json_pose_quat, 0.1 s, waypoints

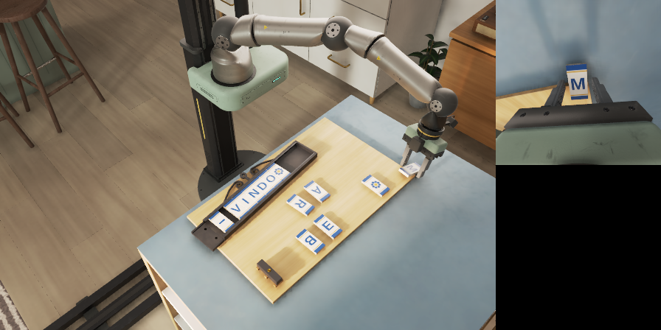R 741 95 24, 0 -27 -96, 99 -14 4, 52. Base. Camera 1140 -812 1091, -53 40 -75, 66 74 -7
{"arm": {"position": [0.741, 0.095, 0.024], "rotation": [0.103, 0.748, 0.649, -0.091], "gripper": 0.052}, "base": [0.000, 0.000, 0.000]}

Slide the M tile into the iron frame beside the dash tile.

{"arm": {"position": [0.741, 0.095, 0.025], "rotation": [0.104, 0.745, 0.653, -0.088]}}
